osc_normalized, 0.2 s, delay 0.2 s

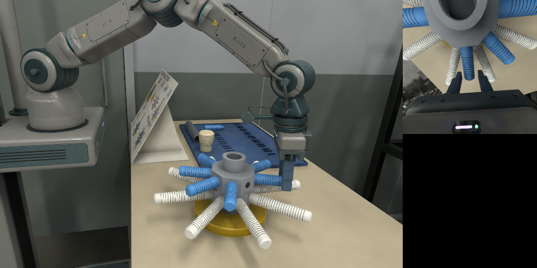R 597 -385 103, 7 -2 -100, 39 92 1, 37. Base. Camera 271 -851 391, 25 91 -33, 97 -25 4

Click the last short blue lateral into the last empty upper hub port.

[0.009, -0.011, 0.100, -0.004, 0.005, 0.022, 0.32, 0.000, 0.000, 0.000]
